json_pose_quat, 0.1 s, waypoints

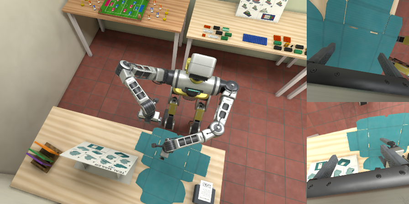R 382 -224 1100, 0 0 -100, 0 100 0, 110. L 489 -107 902, -6 -15 -99, -99 11 4, 110. Base. Camera 752 -83 2188, -41 -13 -90, -24 97 -2
{"right": {"position": [0.382, -0.224, 1.100], "rotation": [0.000, -0.001, -1.000, 0.000], "gripper": 0.110}, "left": {"position": [0.489, -0.107, 0.902], "rotation": [0.072, 0.665, -0.743, 0.035], "gripper": 0.110}, "base": [0.000, 0.000, 0.000]}

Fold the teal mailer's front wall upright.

{"left": {"position": [0.502, -0.083, 0.902], "rotation": [0.006, 0.665, -0.747, 0.003]}, "base": [0.000, 0.000, 0.001]}
